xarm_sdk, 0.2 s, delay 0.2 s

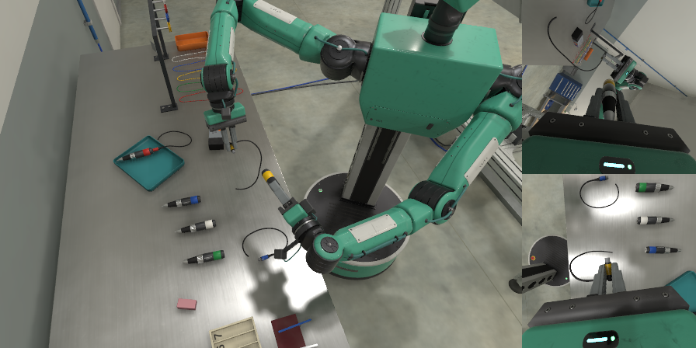R 392 -497 199, 26 21 -94, 67 -75 1, 11. L 524 -314 233, -68 -73 -1, 30 -29 91, 25. Camera 999 -200 936, -57 -19 -80, -31 95 0
right.set_servo_cartesian([392.0, -496.6, 199.0, 179.1, -19.4, 42.0])
right.set_gripper_position(82)
left.set_servo_cartesian([524.2, -313.9, 232.9, 90.5, 24.7, -42.6])
left.set_gripper_position(193)

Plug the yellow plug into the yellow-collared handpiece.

right.set_servo_cartesian([413.0, -434.1, 240.4, 179.2, -19.9, 47.1])
right.set_gripper_position(1)
left.set_servo_cartesian([524.2, -313.7, 233.3, 90.4, 24.7, -42.6])
left.set_gripper_position(0)
